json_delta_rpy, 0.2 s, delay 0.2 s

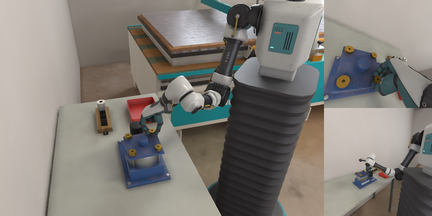R 446 -352 141, 0 0 -100, 29 -96 0, 17, tips 15 30 124, 24 61 125, 6 64 125, -10 40 65, -21 39 58. Base. Camera 1114 104 754, -72 -44 -53, -52 86 -1

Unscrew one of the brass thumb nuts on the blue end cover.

{"arm": {"position": {"x": -0.3, "y": -0.1, "z": 0.0}, "rotation": {"roll": -0.3, "pitch": -0.2, "yaw": 22.6}, "grip": 0.02, "thumb": {"thumb_x": 0.3, "thumb_y": 5.8, "thumb_z": -3.3}, "index": {"index_x": -0.8, "index_y": -3.8, "index_z": -1.3}, "middle": {"middle_x": 0.4, "middle_y": -2.5, "middle_z": -1.5}, "ring": {"ring_x": 0.0, "ring_y": -0.1, "ring_z": -1.2}}}
